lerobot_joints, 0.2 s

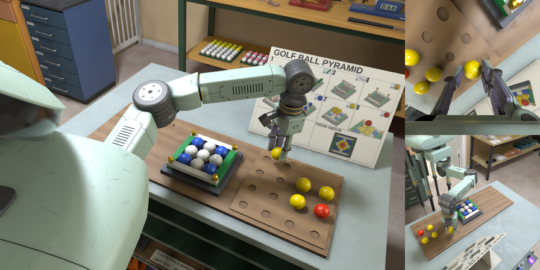R joints 3 105 83 73 77 101 161, 677 -392 81, 1 0 -100, 86 51 0, 38. Torso joints 593. Base. Camera -50 -296 703, 75 14 -64, 22 -98 4
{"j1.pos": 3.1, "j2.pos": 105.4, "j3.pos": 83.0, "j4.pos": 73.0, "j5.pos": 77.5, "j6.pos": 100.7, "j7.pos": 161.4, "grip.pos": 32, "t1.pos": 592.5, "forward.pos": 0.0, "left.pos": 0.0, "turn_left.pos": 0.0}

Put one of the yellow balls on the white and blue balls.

{"j1.pos": -4.9, "j2.pos": 106.7, "j3.pos": 79.7, "j4.pos": 81.4, "j5.pos": 74.8, "j6.pos": 102.3, "j7.pos": 160.0, "grip.pos": 0, "t1.pos": 592.5, "forward.pos": 0.0, "left.pos": 0.0, "turn_left.pos": 0.0}
